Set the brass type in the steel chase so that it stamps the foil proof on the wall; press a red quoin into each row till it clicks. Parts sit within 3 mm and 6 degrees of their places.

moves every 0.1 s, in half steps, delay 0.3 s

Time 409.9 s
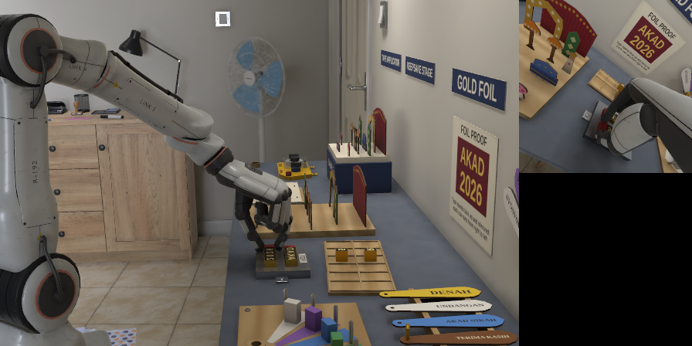C514 R502615570506600500600494498006t522548676i522587678m509564589r486560579l469560572e413509486

R500494497
R499488498499500496500
R499482498498500491500
R497482503495500488500
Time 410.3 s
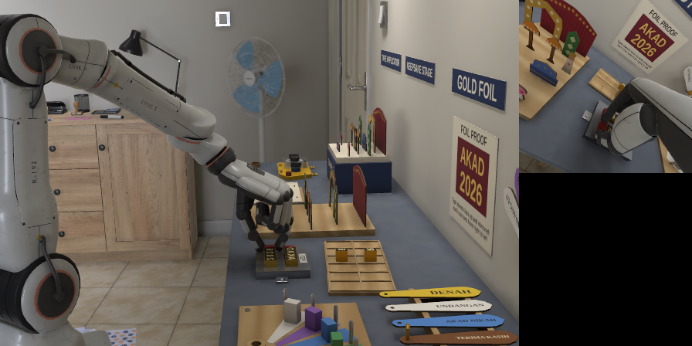C514 R502615570505600501600495498006t522548676i522587678m509564589r486561579l469560572e413509486

R495486504493500485500
R494494508491500484500
R495498507493500485500
R497500505497500490500
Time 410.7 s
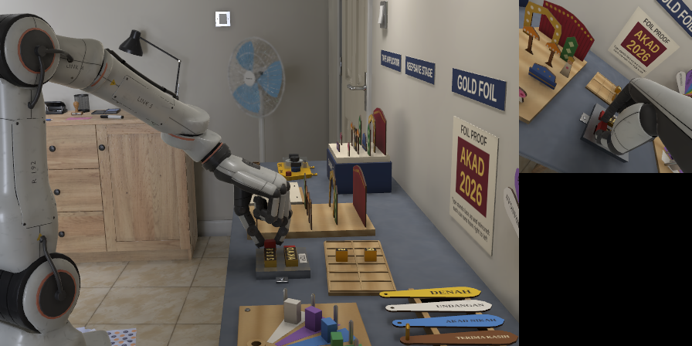C514 R502612570511599499599489498006t521548676i522587678m509564589r486561579l469560572e413509485

hold
hold
hold
R500504494500504503500
